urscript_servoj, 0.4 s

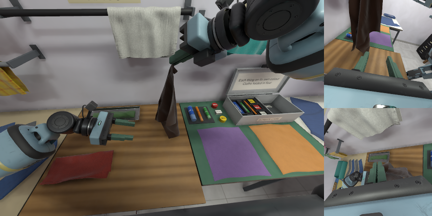R joints 122 42 -63 119 77 -71 71, 517 -72 1185, 58 55 -60, 32 -83 -46, 2. L joints 72 55 -56 115 123 -46 -61, 439 92 956, 0 -95 -32, -100 0 0, 50. Torso joints 406. Base. Head -5 45. Camera 195 -7 1314, 70 -6 -71, -9 -100 0
servoj([2.1266, 0.7357, -1.1045, 2.0684, 1.3512, -1.2324, 1.2445]) # right
rq_move(251) # right
servoj([1.2611, 0.9594, -0.9690, 2.0083, 2.1430, -0.8009, -1.0569]) # left
rq_move(138) # left
set_torso([0.406])
set_base([0.000, 0.000, 0.0000])
set_head([-0.0862, 0.7868])

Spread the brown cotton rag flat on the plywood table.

servoj([2.0830, 0.7397, -1.0709, 2.0523, 1.3932, -1.1959, 1.3579]) # right
rq_move(255) # right
servoj([1.1682, 0.9234, -0.9055, 1.9895, 2.2362, -0.7769, -1.1728]) # left
